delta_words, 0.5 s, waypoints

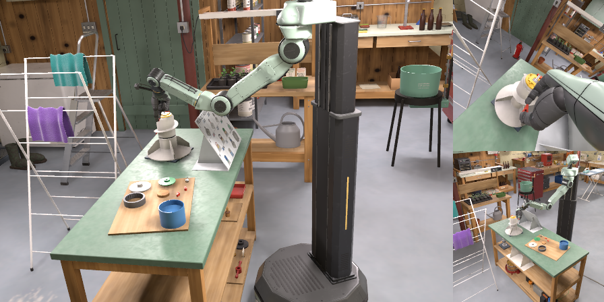R -399 722 2197, -15 99 -5, 13 7 99, 11, tips 20 35 148, 21 76 150, 8 53 78, -13 50 70. Base. Camera 982, -3 39 92, 100 7 0

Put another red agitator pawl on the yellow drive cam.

R right 31 up 46 away 86 tipaway 5 cw 21 tipleft 2 close 11t501505499i501495499m500500501r500500501 B500500500
